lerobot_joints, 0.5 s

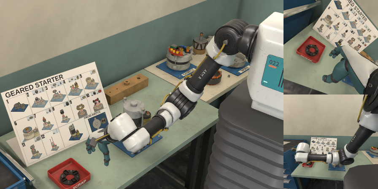R joints 3 24 96 -13 -105 97, 347 -476 119, 0 -1 -100, -21 -98 1, 71, tips 15 4 124, 24 90 126, 6 90 125, -10 40 66, -21 39 60. Torso joints 449. Base. Camera 1161 225 1107, -70 -45 -56, -57 82 5
{"j1.pos": 2.6, "j2.pos": 24.5, "j3.pos": 96.2, "j4.pos": -12.9, "j5.pos": -105.3, "j6.pos": 96.6, "grip.pos": 74, "thumb_x.pos": 15.0, "thumb_y.pos": 3.5, "thumb_z.pos": 124.3, "index_x.pos": 23.7, "index_y.pos": 89.5, "index_z.pos": 125.5, "middle_x.pos": 6.3, "middle_y.pos": 90.2, "middle_z.pos": 124.9, "ring_x.pos": -9.7, "ring_y.pos": 40.1, "ring_z.pos": 66.1, "little_x.pos": -21.1, "little_y.pos": 38.8, "little_z.pos": 59.6, "t1.pos": 448.9, "forward.pos": 0.0, "left.pos": 0.0, "turn_left.pos": 0.0}

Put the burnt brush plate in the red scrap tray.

{"j1.pos": 0.8, "j2.pos": 24.5, "j3.pos": 99.1, "j4.pos": -12.5, "j5.pos": -105.6, "j6.pos": 95.6, "grip.pos": 75, "thumb_x.pos": 14.3, "thumb_y.pos": 3.6, "thumb_z.pos": 124.3, "index_x.pos": 23.7, "index_y.pos": 89.7, "index_z.pos": 125.5, "middle_x.pos": 6.3, "middle_y.pos": 90.2, "middle_z.pos": 124.9, "ring_x.pos": -9.8, "ring_y.pos": 40.7, "ring_z.pos": 65.3, "little_x.pos": -20.8, "little_y.pos": 38.8, "little_z.pos": 59.6, "t1.pos": 448.9, "forward.pos": -0.2, "left.pos": 0.0, "turn_left.pos": 0.0}
